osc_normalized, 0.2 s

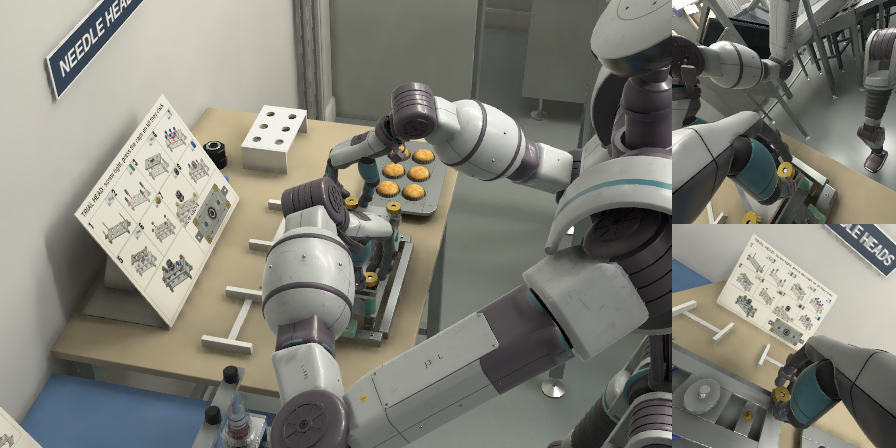R 576 -244 139, 1 -1 -100, 100 2 1, 22, tips 21 36 154, 35 80 156, 8 78 154. L 470 -37 137, 0 0 -100, 39 92 0, 22, tips 22 -36 154, 34 -79 155, 8 -77 154. Base. Camera 41 1201 1349, 28 -72 -64, -94 -35 -3

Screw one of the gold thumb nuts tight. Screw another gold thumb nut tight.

[0.004, 0.005, 0.001, -0.002, 0.000, 0.481, 0.62, 0.000, 0.000, 0.000, 0.002, 0.010, 0.002, 0.000, 0.009, 0.001, -0.001, 0.003, 0.001, -0.003, -0.007, 0.476, 0.61, -0.001, 0.007, 0.001, 0.001, -0.006, 0.002, 0.000, -0.008, 0.001, 0.000, 0.000, 0.000]
